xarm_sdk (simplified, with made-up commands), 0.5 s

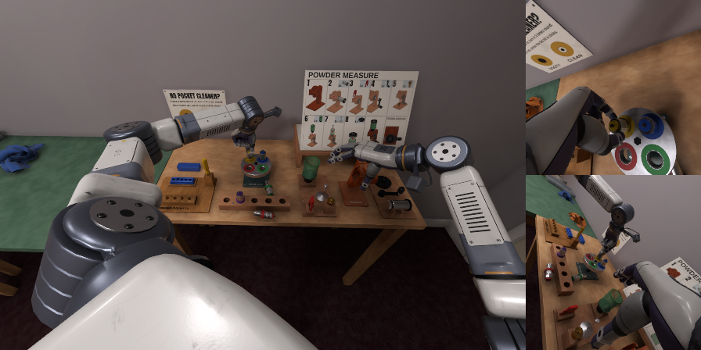R 577 149 1056, 0 34 -94, -1 94 34, 96, tips 15 -12 123, 21 106 124, 4 106 125, -13 107 122, -28 104 102. L 546 516 943, -8 -18 -98, -38 -90 20, 10, tips 15 -30 124, 15 -66 125, 7 -44 67, -10 -40 60, -21 -40 54. Base. Head 42 47. Camera 109 53 1484, 51 46 -73, 67 -74 0
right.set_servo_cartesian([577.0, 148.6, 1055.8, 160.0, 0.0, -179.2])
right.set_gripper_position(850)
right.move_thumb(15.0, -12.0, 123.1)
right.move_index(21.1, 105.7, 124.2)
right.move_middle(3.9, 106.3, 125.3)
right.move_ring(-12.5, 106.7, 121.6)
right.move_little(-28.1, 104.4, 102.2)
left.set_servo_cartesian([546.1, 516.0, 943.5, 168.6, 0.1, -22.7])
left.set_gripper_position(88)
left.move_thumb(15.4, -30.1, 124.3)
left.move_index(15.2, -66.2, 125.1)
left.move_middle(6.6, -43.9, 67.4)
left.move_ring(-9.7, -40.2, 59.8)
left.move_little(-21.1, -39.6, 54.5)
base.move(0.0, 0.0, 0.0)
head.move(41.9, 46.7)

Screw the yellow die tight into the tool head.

right.set_servo_cartesian([577.2, 148.5, 1055.7, 160.1, 0.0, -179.2])
left.set_servo_cartesian([547.0, 514.6, 944.1, 168.3, 0.0, -84.9])
left.set_gripper_position(0)
left.move_thumb(16.4, -47.0, 118.8)
left.move_index(17.1, -50.0, 120.4)
left.move_middle(6.7, -44.9, 62.9)
left.move_ring(-9.7, -41.2, 56.8)
left.move_little(-21.4, -41.4, 50.7)
base.move(-0.1, 0.1, 0.0)
head.move(41.8, 46.7)
